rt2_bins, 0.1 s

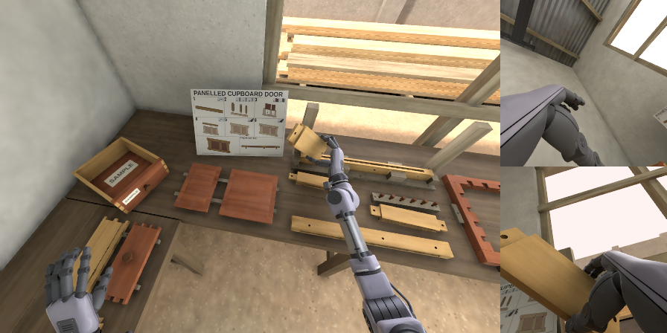R 678 -368 177, 88 40 -24, 45 -60 66, 70, tips 14 2 125, 24 87 125, 5 86 125, -15 89 122, -36 87 109. L 397 330 231, 98 0 -18, -18 0 -98, 96, tips 15 12 123, 26 -105 124, 5 -106 125, -16 -106 122, -40 -102 103. Base. Head -12 54. Camera 231 -15 752, 58 -12 -81, -21 -98 0

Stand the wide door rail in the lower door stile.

0 132 123 131 146 120 113 107 128 128 128 128 128 128 128 128 128 128 128 128 127 128 128 128 128 128 128 128 128 0 128 128 128 128 128 128 128 128 128 128 128 128 128 128 128 128 128 128 128 128
